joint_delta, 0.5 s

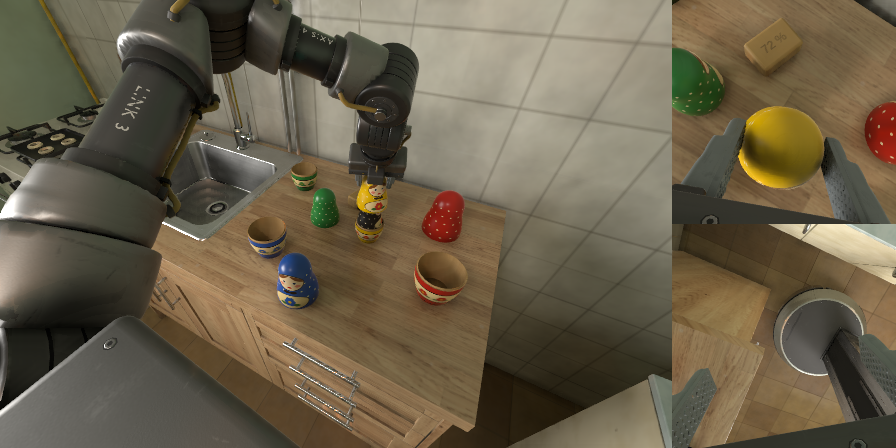R joints 146 39 -109 135 -71 43 -123, 355 -241 302, 0 0 -100, -78 -63 0, 110. L joints 122 21 -127 99 -65 -4 7, 640 249 184, 46 20 -86, 39 -92 0, 58. Torso joints 771. Base. Head 31 43. Camera 121 42 562, 63 38 -68, 51 -86 0

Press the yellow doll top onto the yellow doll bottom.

R500500500501500500501500 L421508516498502426504490 B500500500
